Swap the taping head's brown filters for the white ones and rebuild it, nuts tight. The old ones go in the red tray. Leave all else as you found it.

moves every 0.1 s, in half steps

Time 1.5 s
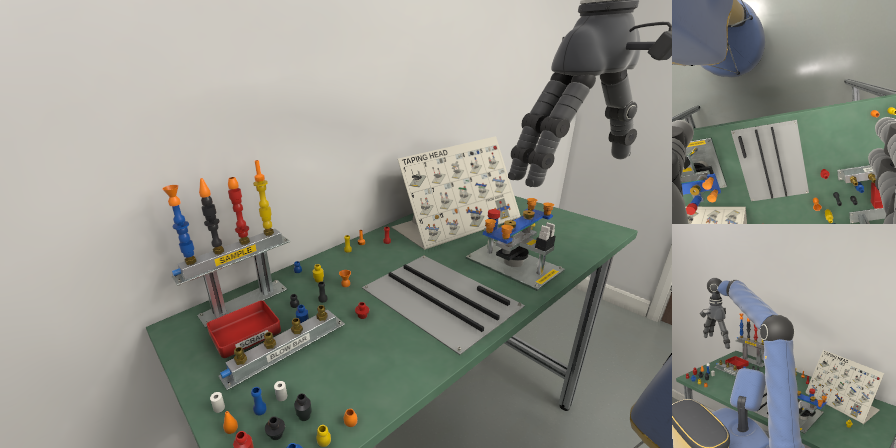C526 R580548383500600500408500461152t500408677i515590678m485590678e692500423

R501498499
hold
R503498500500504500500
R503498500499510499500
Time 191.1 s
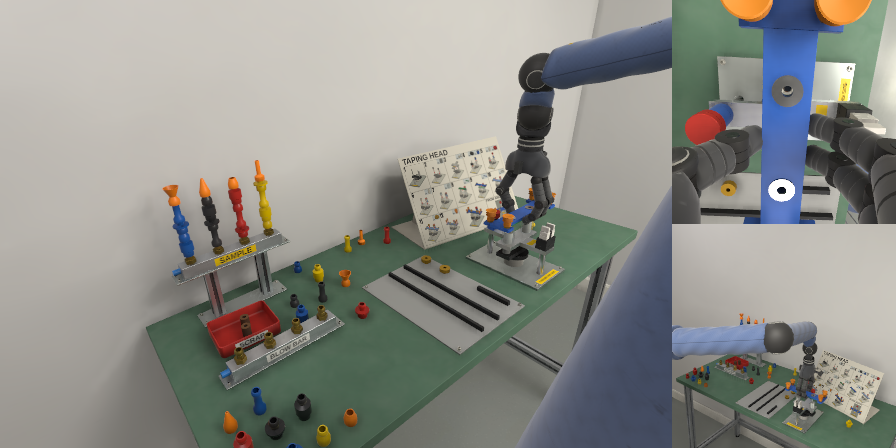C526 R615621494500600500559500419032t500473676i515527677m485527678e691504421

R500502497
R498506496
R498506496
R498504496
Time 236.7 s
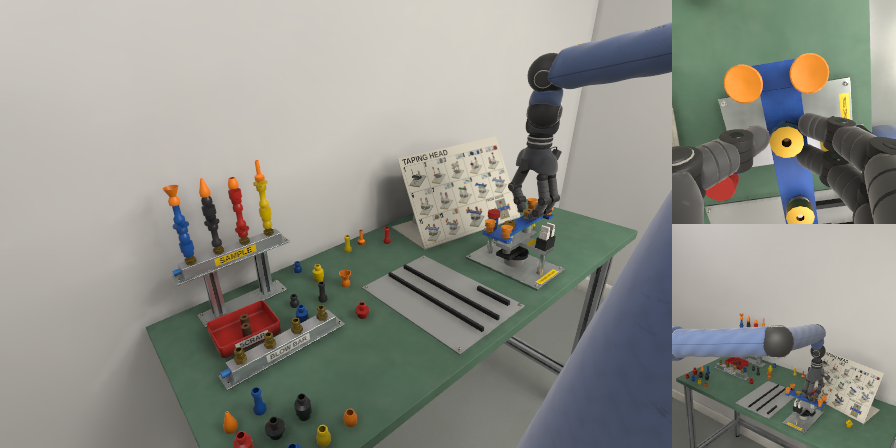C526 R624622501500600500540500408025t500475677i515522678m485523678e692507421

hold
R500494492i500502500
R503494481
R515494481
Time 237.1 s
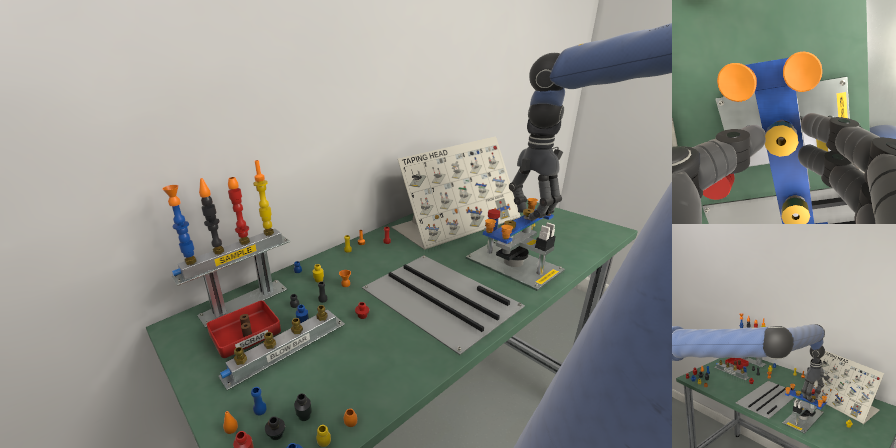C526 R624622500500600500540500408029t500473677i515524678m485524678e693508420

R532496489
R531496504
R512498522t500507498
R482496529t500506498
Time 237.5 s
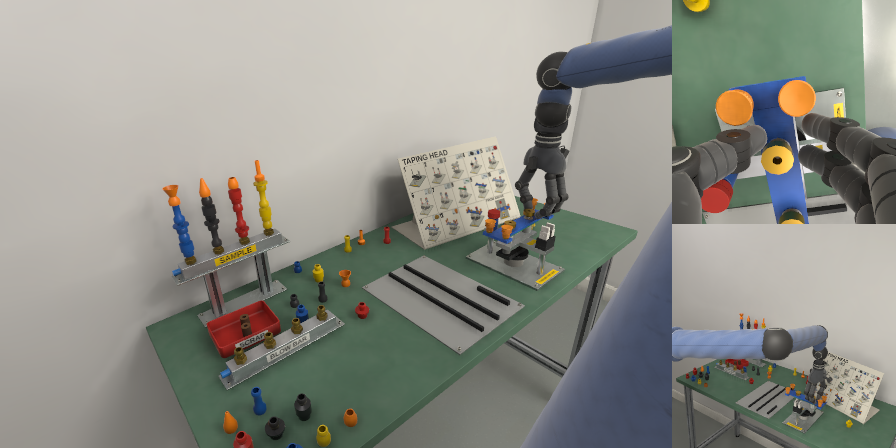C526 R629622503500600500540500408028t500474676i515525678m485524678e695508419

R456496528t500502499
R448496507t500499500e461494524
R455496478m500491499
R474496457t500499501i500498500m500488498
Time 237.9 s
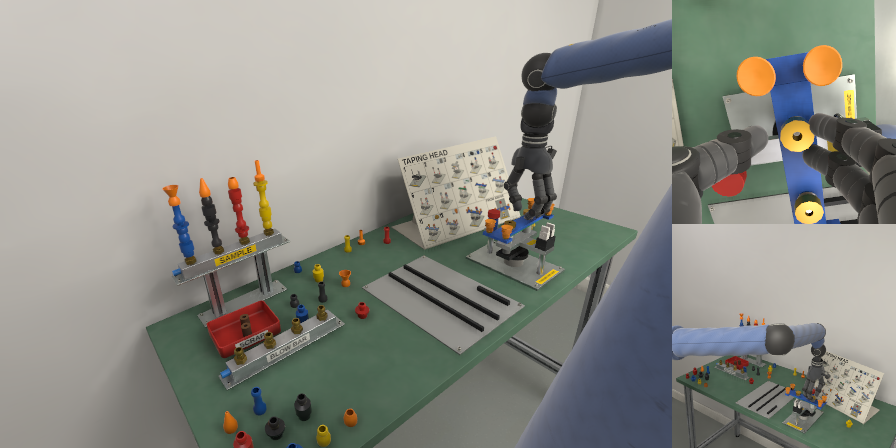C526 R621622502500600499540499408031t500474676i515530679m485526679e689507422

R493496448i500493499
R517496461i500493499m500499500
R533498484i500498500m500501500
R541498505
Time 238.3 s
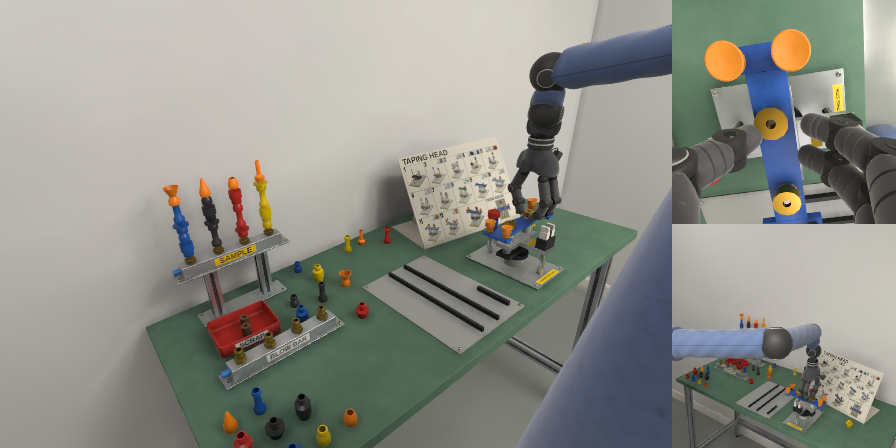C526 R623622497500600501541501409034t500467678i515524678m485524678e695508419

R546500515i500501500
R538502521t500510498
R514500526t500511497e479496514
R483496531t500509497
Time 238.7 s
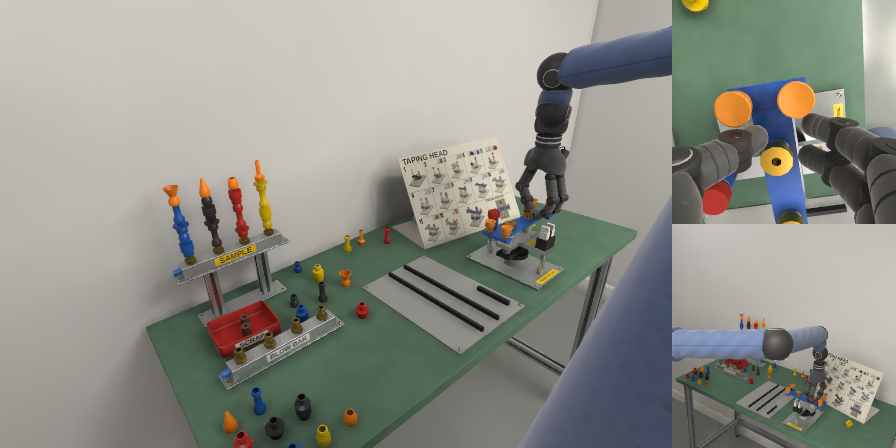C526 R629622503499600500540500408026t500476676i515524678m485524678e695508419

R454494526t500501499
R448496507t500498501
R455496481m500492498
R475498459t500498501m500489498
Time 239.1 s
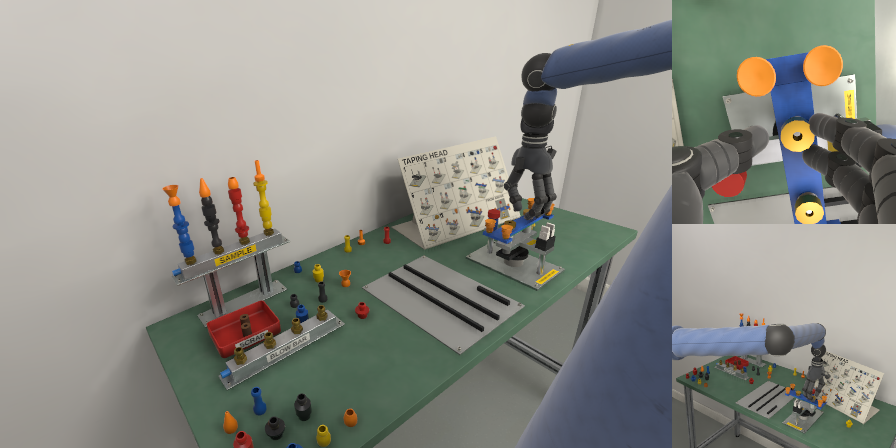C526 R621622502501600499540499408031t500475677i515531679m485526678e689507422

R493496448i500493499
R516496458t500499500i500493499m500499500
R533496484i500498499
R541498505e514504491
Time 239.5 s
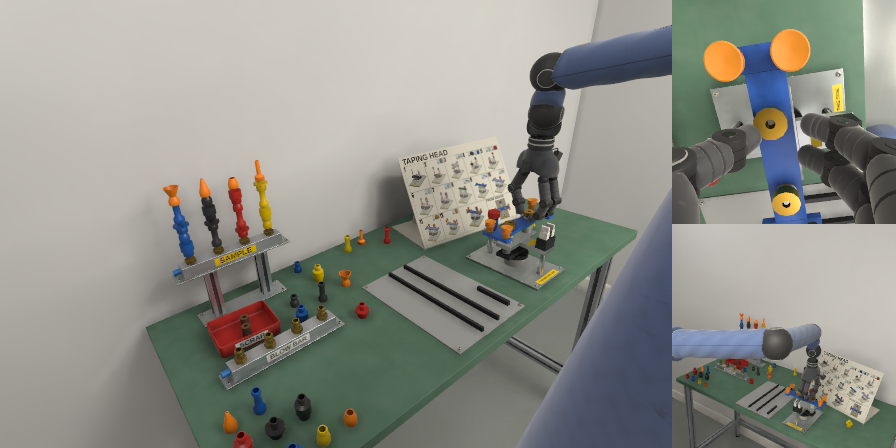C526 R623622497500600501541501409034t500467678i515523678m485523678e695508419

R546500515t500506498i500501500e507502495
R536500522t500510498
R513500528t500512497m500501500
R483496531t500509498
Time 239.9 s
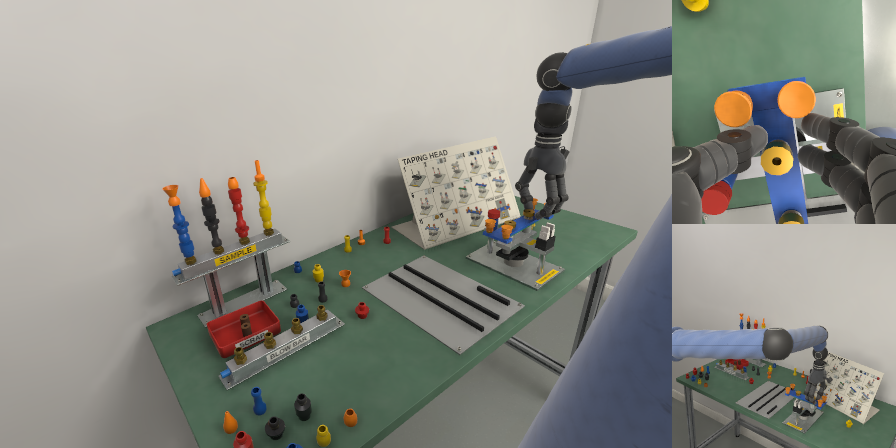C526 R629622503500600500540500408026t500476676i515524678m485524678e695508419

R456496528t500502500
R448496507t500498501
R454496479m500492499
R474498457m500488498
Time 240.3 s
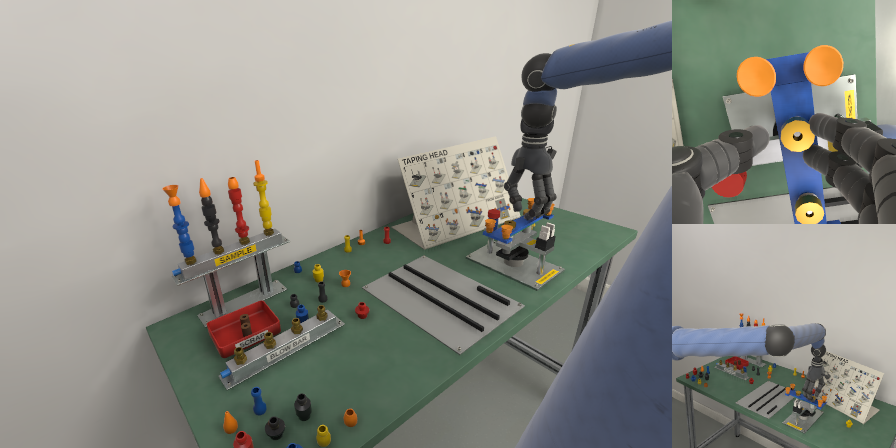C526 R621622502500600500540499408031t500475676i515531679m485527678e689508422

R493496448i500493499e527502482
R518496460t500499500i500493499m500498500
R533496484i500498499m500501500
R541498505
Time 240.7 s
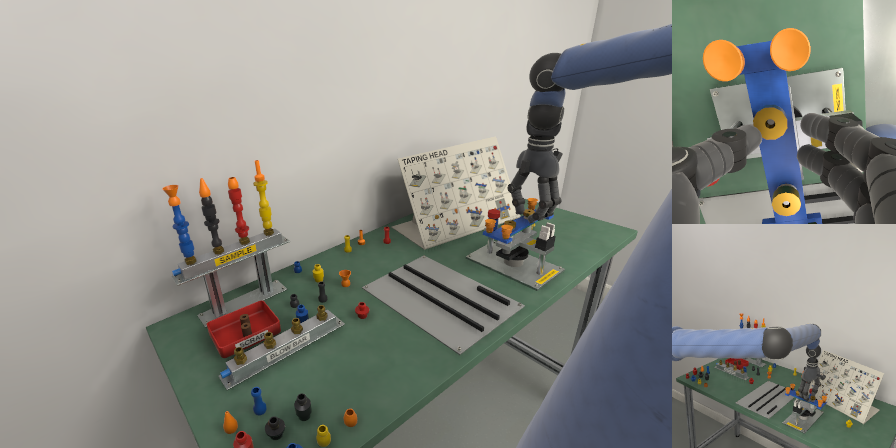C526 R623622497500600501541501409034t500467678i515523678m485523678e695508419

R547500516t500506499i500501500
R536500522t500510498
R513500528t500511497
R482496529t500509497
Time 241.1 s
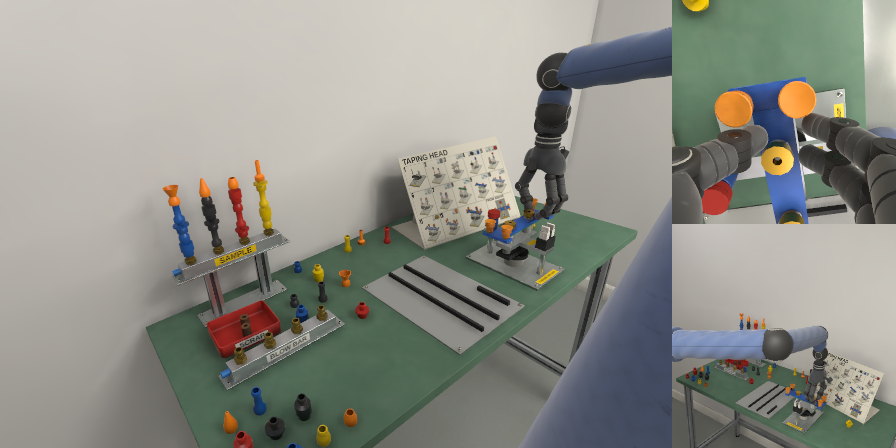C526 R629623502499600500540500408027t500474677i515524678m485524678e695509419

R454496526t500501500
R448496507t500498501e461494524
R457496479
R475498459m500488498
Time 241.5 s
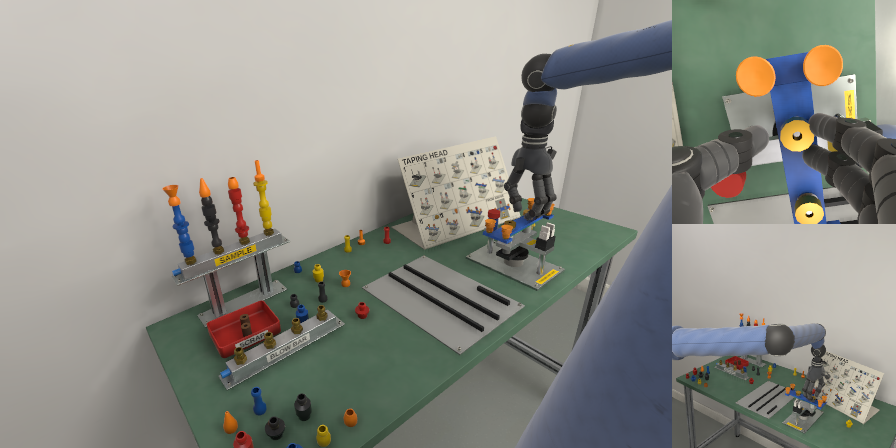C526 R621623502501600499540499408031t500475676i515530679m485527678e689507422

R495496449t500499500i500493499m500494499
R518496460i500493499m500499500
R532496483i500498499
R541498505
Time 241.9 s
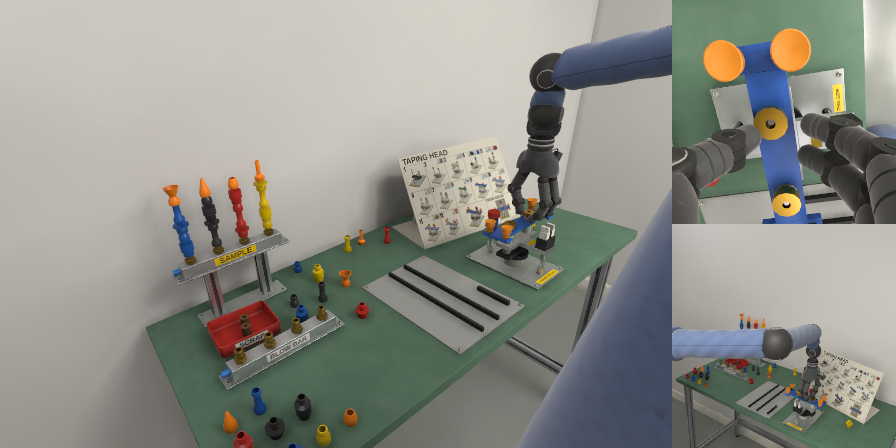C526 R623622497500600501541501409034t500467678i515523678m485524678e695508419

R547500516t500506499i500501500
R536502522t500510498
R511500526t500511497e478498515
R482496529t500509498e460492526
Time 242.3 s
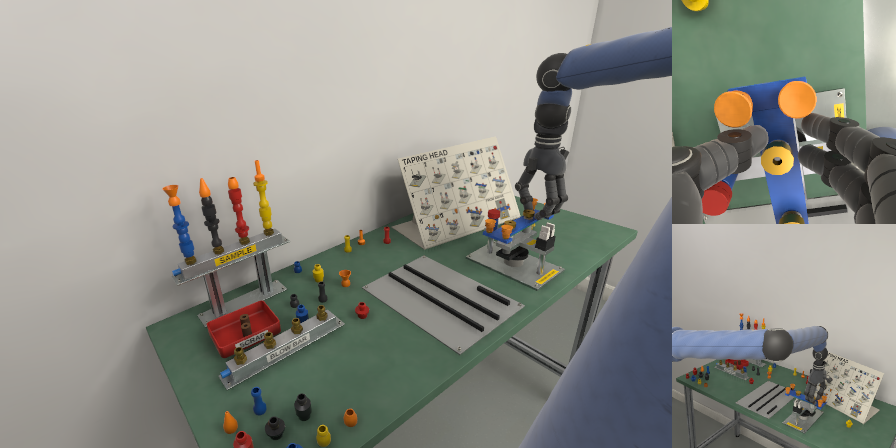C526 R629623503500600500540500408026t500476676i515524678m485524678e695509419

R456494528t500501500
R448496507t500498501
R455498478t500496501m500491498
R475498459m500488497
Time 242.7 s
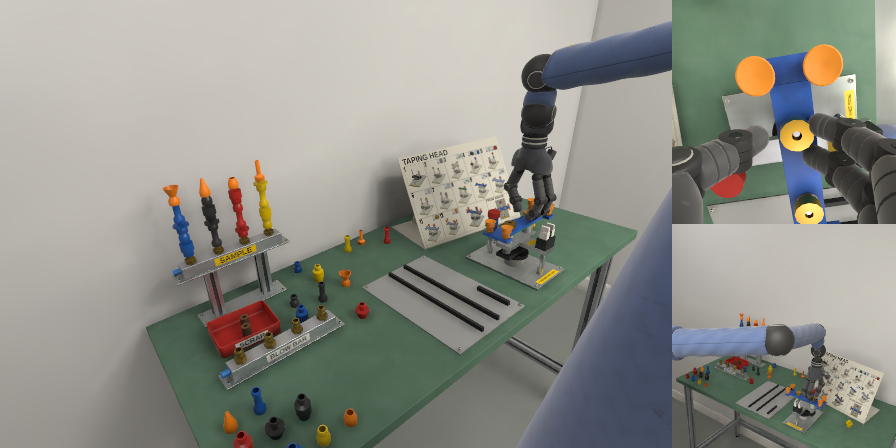C526 R621623502501600499540499408031t500475676i515530679m485526678e689507422

R495496449i500493499m500494499
R515496460i500493499m500499500
R532496483i500498499m500501500
R541498505
